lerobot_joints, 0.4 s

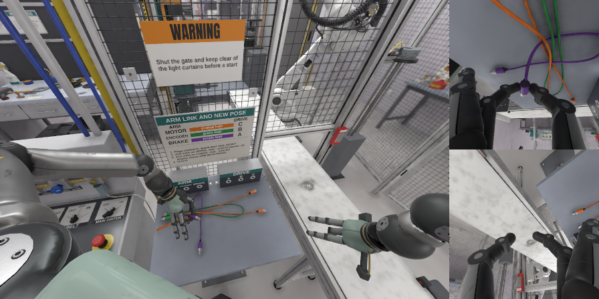R joints 104 57 -116 135 -69 -24 74, 451 -249 1085, 34 0 -94, 0 100 0, 29, tips 0 -24 145, 23 98 133, 0 22 147, -23 98 133. L joints 76 77 -110 116 -44 4 -51, 379 283 961, 3 -45 -89, 100 9 -2, 11, tips 0 16 144, 23 -87 142, 0 -13 146, -23 -87 142. Torso joints 906. Base. Head 21 42. Camera 132 31 1640, 69 27 -67, 37 -93 0
{"right_j1.pos": 103.9, "right_j2.pos": 57.4, "right_j3.pos": -115.9, "right_j4.pos": 134.9, "right_j5.pos": -69.2, "right_j6.pos": -23.9, "right_j7.pos": 73.6, "right_grip.pos": 23, "right_thumb_x.pos": 0.0, "right_thumb_y.pos": -24.0, "right_thumb_z.pos": 145.0, "right_index_x.pos": 23.0, "right_index_y.pos": 97.9, "right_index_z.pos": 133.2, "right_middle_x.pos": 0.0, "right_middle_y.pos": 22.3, "right_middle_z.pos": 146.5, "right_ring_x.pos": -23.0, "right_ring_y.pos": 97.9, "right_ring_z.pos": 133.2, "left_j1.pos": 76.0, "left_j2.pos": 76.8, "left_j3.pos": -110.1, "left_j4.pos": 116.1, "left_j5.pos": -43.9, "left_j6.pos": 4.0, "left_j7.pos": -51.2, "left_grip.pos": 9, "left_thumb_x.pos": 0.0, "left_thumb_y.pos": 16.4, "left_thumb_z.pos": 144.3, "left_index_x.pos": 23.0, "left_index_y.pos": -86.6, "left_index_z.pos": 141.5, "left_middle_x.pos": 0.0, "left_middle_y.pos": -12.6, "left_middle_z.pos": 145.9, "left_ring_x.pos": -23.0, "left_ring_y.pos": -86.6, "left_ring_z.pos": 141.5, "t1.pos": 906.2, "forward.pos": 0.0, "left.pos": 0.0, "turn_left.pos": 0.0, "pan.pos": 21.4, "tilt.pos": 42.0}

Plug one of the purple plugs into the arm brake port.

{"right_j1.pos": 103.9, "right_j2.pos": 57.4, "right_j3.pos": -116.0, "right_j4.pos": 134.9, "right_j5.pos": -69.1, "right_j6.pos": -23.9, "right_j7.pos": 73.6, "right_grip.pos": 23, "right_thumb_x.pos": 0.0, "right_thumb_y.pos": -23.8, "right_thumb_z.pos": 144.9, "right_index_x.pos": 23.0, "right_index_y.pos": 102.6, "right_index_z.pos": 128.7, "right_middle_x.pos": 0.0, "right_middle_y.pos": 22.2, "right_middle_z.pos": 146.9, "right_ring_x.pos": -23.0, "right_ring_y.pos": 102.6, "right_ring_z.pos": 128.7, "left_j1.pos": 72.5, "left_j2.pos": 79.6, "left_j3.pos": -109.0, "left_j4.pos": 120.1, "left_j5.pos": -36.8, "left_j6.pos": -4.9, "left_j7.pos": -36.2, "left_grip.pos": 0, "left_thumb_x.pos": 0.0, "left_thumb_y.pos": 3.5, "left_thumb_z.pos": 139.1, "left_index_x.pos": 23.0, "left_index_y.pos": -87.3, "left_index_z.pos": 141.0, "left_middle_x.pos": 0.0, "left_middle_y.pos": 6.0, "left_middle_z.pos": 137.3, "left_ring_x.pos": -23.0, "left_ring_y.pos": -87.2, "left_ring_z.pos": 141.0, "t1.pos": 906.2, "forward.pos": -0.1, "left.pos": 0.1, "turn_left.pos": 0.0, "pan.pos": 21.2, "tilt.pos": 41.9}
